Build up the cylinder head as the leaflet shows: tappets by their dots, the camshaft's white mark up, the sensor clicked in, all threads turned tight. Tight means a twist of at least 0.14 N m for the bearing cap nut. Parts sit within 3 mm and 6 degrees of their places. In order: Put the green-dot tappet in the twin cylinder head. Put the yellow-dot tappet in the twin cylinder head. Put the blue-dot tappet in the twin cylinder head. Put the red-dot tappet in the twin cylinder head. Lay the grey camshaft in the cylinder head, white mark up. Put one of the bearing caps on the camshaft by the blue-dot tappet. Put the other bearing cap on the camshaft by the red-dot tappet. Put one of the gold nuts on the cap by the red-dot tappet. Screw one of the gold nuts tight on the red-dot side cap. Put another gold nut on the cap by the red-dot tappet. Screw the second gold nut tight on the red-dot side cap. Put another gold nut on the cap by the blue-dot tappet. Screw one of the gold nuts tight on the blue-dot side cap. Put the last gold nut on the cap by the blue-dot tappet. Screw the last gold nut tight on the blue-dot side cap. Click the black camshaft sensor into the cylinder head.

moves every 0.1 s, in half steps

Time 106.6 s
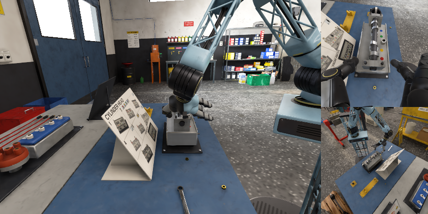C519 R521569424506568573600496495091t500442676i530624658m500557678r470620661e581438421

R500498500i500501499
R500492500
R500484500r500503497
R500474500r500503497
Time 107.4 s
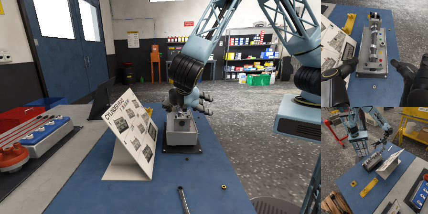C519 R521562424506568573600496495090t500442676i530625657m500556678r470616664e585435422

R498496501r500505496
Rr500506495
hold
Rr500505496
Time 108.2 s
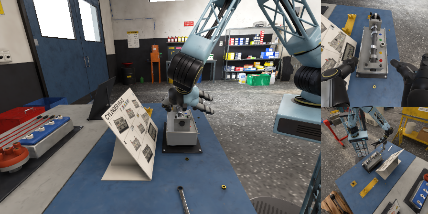C519 R521561424506568573600496495095t500440677i530625657m500558679r470622659e585435423

Rt500472501m500525501r500502498
Rt500477499m500525498
hold
Rt500491497
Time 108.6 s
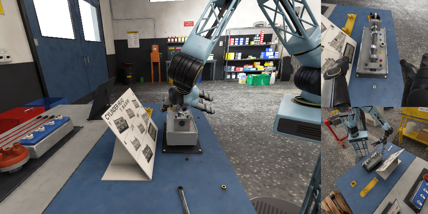C519 R521561424506568573600496495152t500412678i530625657m500588679r470624657e585435423

hold
hold
R501494502t500501499m500497500
R501488502499502498500t500506500m500493500
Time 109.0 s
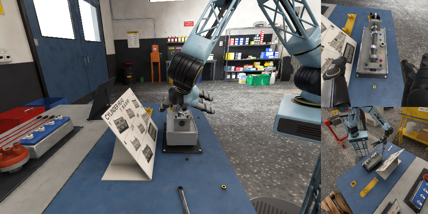C519 R521561424506568573600496495152t500408676i530625657m500590678r470624657e585435423

R500474500499504498500t500509500m500490500
R500460500497510500500t500511500m500490500
R498448501494522502500t500510500m500490500
R500440503491532502500t500508500m500490500
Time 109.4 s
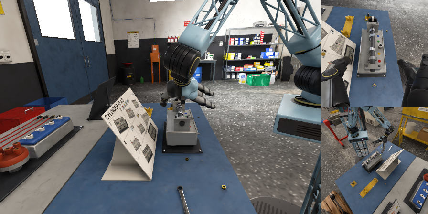C519 R521554424512570571599496488133t500420676i530625657m500577679r470624657e588432424

R495436504490542503500t500507499m500490499
R497434503488550504500t500506499m500490499
R496438501487552506500t500506500m500489500
R499442498487552506500t500507500m500489500
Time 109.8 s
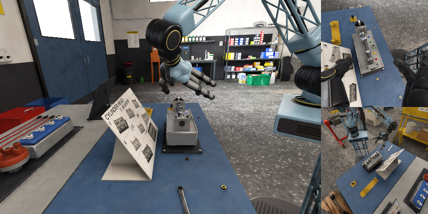C519 R520541423530576558590497457113t500428676i530625657m500564678r470624657e590431427

R502454486489552506500t500508500m500488500
R503468472491554508500t500509500m500488500
R506484457491554508500t500509500m500489499
R507494448490554510500t500509500m500489494
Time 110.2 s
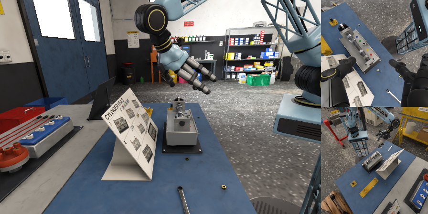C519 R521534418544581538569497427091t500436676i530625657m500550678r470624657e591431429

R510500443492552512500t500509500m500488489
R510504446492552512500t500509500m500489485
R509518457493552513500t500509500m500490488
R506530472494552512500t500509498m500490493
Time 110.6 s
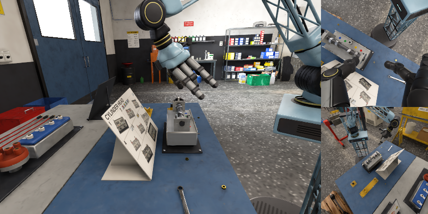C519 R523535406546587517538498408066t500446676i530625657m500535663r470624657e592430429

R504546486496552514500t500510493m500490497
R502556496496552514500t500511488m500494499
R503564503497552515500t500511484m500494499
R504566505499552514500t500511487m500495499
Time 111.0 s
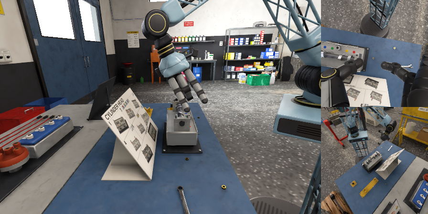C519 R523545404541591500503498400043t500460666i530625657m500526660r470624657e594429431

R504566505501552514500t500510492m500496500
R503564503503552516500t500508497
R504564502503552516500t500506500
R504564502504552515500t500505501
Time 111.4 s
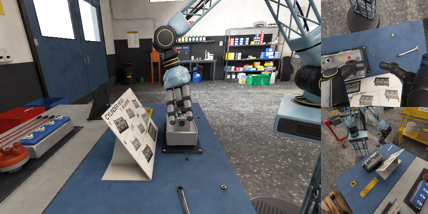C519 R524559404530595488467499406029t500470657i530625657m500523660r470624657e596427432

R504566502506552513500t500502501
R503566500508552514500t500502499i500498502m500496498r500498501
R503564500510552512500t500501500i500499500m500500499r500501500
R504564502510550512500
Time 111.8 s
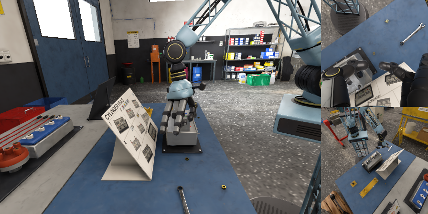C519 R524572404517597485435500424025t500473657i530624657m500521659r470623658e597427430

R504564502510550510500t500502500i500499501m500498500r500499501
R504564499510550510500t500501500i500503497m500501501r500501500
R503564497512550508500t500501500m500499500
R502566499513550507500t500502500i500504496m500502501
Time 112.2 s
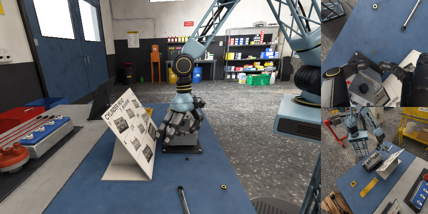C519 R524585404506599488412500452024t500474658i530621660m500521660r470625657e594428425

R502564499515550506500i500505496e474518439
R503564497514550504500e472522433
R502562496513544503500
R500558500513538503500i500501499
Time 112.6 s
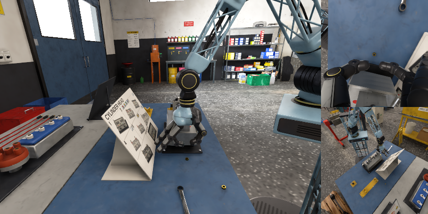C519 R524598404501600496401501485024t500475658i530625657m500522660r470625657e588433414

R500548500508526501500
R503536497506514501500
R502520499
R503510500
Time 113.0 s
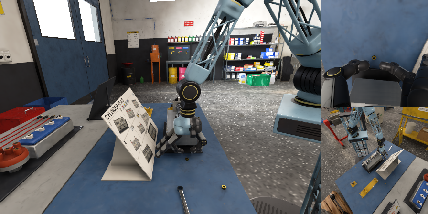C519 R524606404501600500400501498024t500475658i530625657m500522660r470625657e583437407

hold
hold
hold
hold
R500506500500496500500
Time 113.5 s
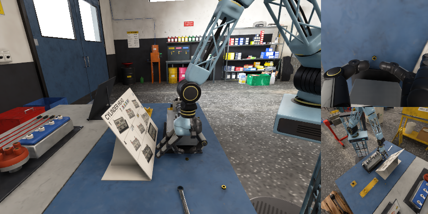C519 R524606404501600500400501498024t500475658i530625657m500522660r470625657e583437407

R500514500500492500500
R500524500500490500500
R500530500500488500500
R500530500
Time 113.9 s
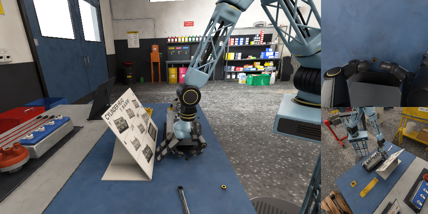C519 R524611404501600500400501491024t500475658i530625657m500522660r470625657e580440408

R500526500498496501500
R500514500
R503508500
R500502500
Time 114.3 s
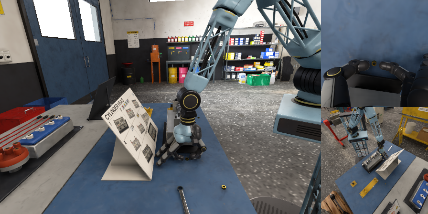C519 R524614404500600500401500490024t500475658i530625657m500522660r470625657e577442409

hold
hold
Rt500503500m500497500
Rt500505500m500495500
hold
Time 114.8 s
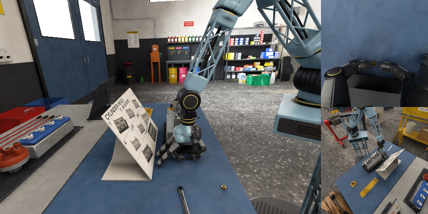C519 R524614404500600500401500490020t500477658i530625657m500520660r470625657e577442409

Rt500504500m500495500
Rt500503500m500495500
Rt500503500m500495500
Rt500503500m500495500
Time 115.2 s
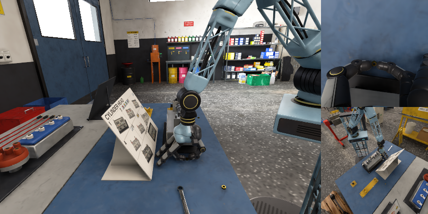C519 R524614404500600500401500490010t500481658i530625657m500514660r470625657e577442409

Rt500504500m500495500
Rt500500499m500499499
Rt500501498i500496504m500496497r500496503
R500500500i500493506r500493506
R500496500t500503499i500493506m500495498r500493506
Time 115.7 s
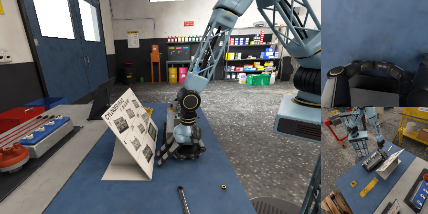C519 R524614404500600500401500490007t500482657i530622659m500512659r470622660e577442409

R501488502i500492506r500492506
R501480502i500492506r500492506
R501460502t500503499i500492506r500492506
R502436499i500492505m500496498r500492505
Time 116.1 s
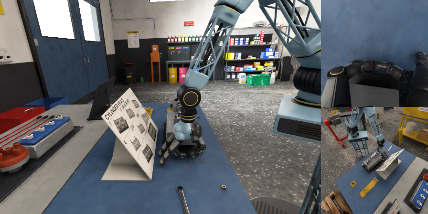C519 R524610404500600500401500490006t500482658i530613667m500512660r470612667e580440409

R502408499i500493504r500492505
R502386499
R500370500t500503498i500494503r500494503
R500362500i500494503
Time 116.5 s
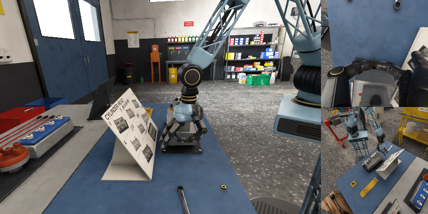C519 R524589404500600500401500490006t500483658i530605671m500512660r470604672e595428411

R501366502502494499500
R500378503502486499500r500498501
R497404505500466497500
R493434513500440497500
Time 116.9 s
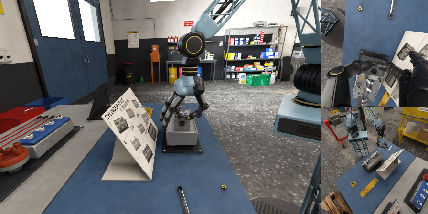C519 R524564405499600500402499479006t500483658i530600673m500512660r470601673e611419414

R489466519502418499500e512494518
R491486520502410499500
R493498516500410500500
R492500519500412500500
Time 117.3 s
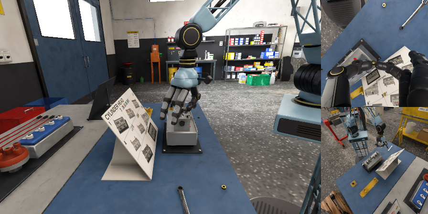C519 R522559408500600500432500427006t500483658i530600673m500512660r470600673e613418419

R492500519500412500500
R492500519500412500500
R492500519500414500500
R492500519500414500500
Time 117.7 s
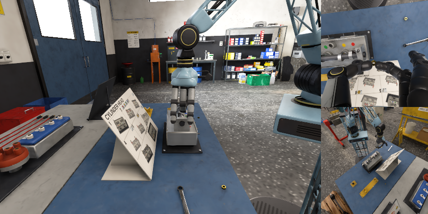C519 R521560412500600500487500401006t500483658i530600673m500512660r470600673e611419425

R492498519500412500500
R492500519500410500500
R491500520501410502500
R492500519501410502500e493504523
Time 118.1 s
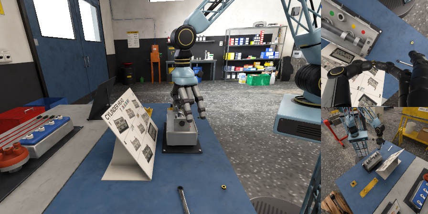C519 R519559416500600500549500413006t500483658i530600673m500512660r470600673e610420431

R492500519500408500500e493506526
R490504523500408500500e490508532
R487510528500410500500e486512537
R488520530500424500500
